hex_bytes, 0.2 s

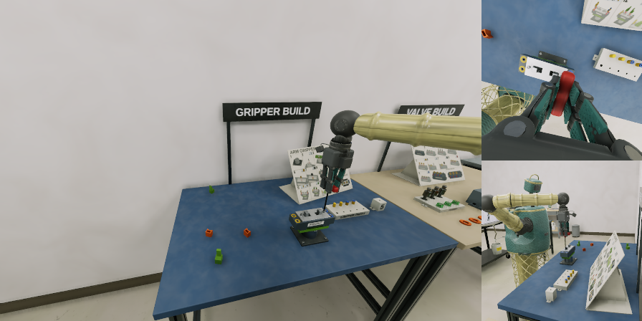R 337 324 524, -1 100 0, 98 1 20, 19. Base. Camera 559, 0 39 92, 100 0 0

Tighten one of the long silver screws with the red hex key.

803800815800800800FFF800800800
